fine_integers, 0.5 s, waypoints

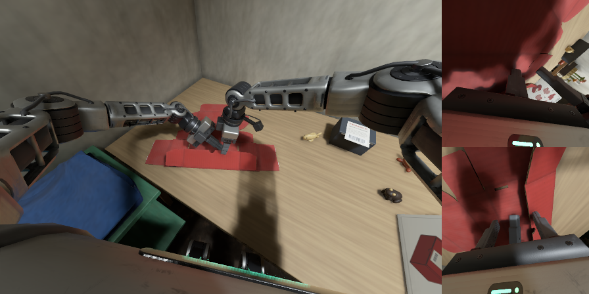R 467 63 49, 1 18 -98, -99 -10 -2, 71. L 470 82 17, -7 -76 -65, 32 -63 70, 0. Base. Head 10 52. Camera 110 13 479, 61 11 -78, 18 -98 0
46688,6303,4885,-22280,20094,1724,7077,47040,8203,1695,22670,3388,-2529,0,0,0,0,1798,9059

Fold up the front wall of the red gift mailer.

47211,6292,1905,-22147,19975,1401,6939,46555,8157,709,22786,3408,-2831,5,14,9,6,1805,9059
